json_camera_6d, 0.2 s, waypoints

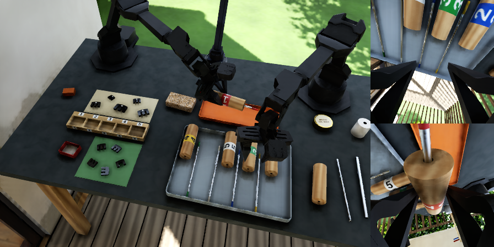R 131 -86 986, 57 60 57, 42 -80 42, 39. L 205 106 840, -13 78 61, 99 8 10, 52. Camera 833, 1 -64 -77
{"right": {"position": [0.131, -0.086, 0.986], "rotation": [-0.705, -0.001, 0.710, 0.424, -0.803, 0.419], "gripper": 0.039}, "left": {"position": [0.205, 0.106, 0.840], "rotation": [-0.026, -0.619, 0.785, 0.992, 0.083, 0.098], "gripper": 0.052}}

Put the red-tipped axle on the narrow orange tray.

{"right": {"position": [0.141, -0.084, 0.992], "rotation": [-0.755, 0.073, 0.652, 0.385, -0.755, 0.531], "gripper": 0.034}, "left": {"position": [0.210, 0.129, 0.836], "rotation": [0.087, -0.638, 0.765, 0.993, 0.112, -0.020], "gripper": 0.052}}
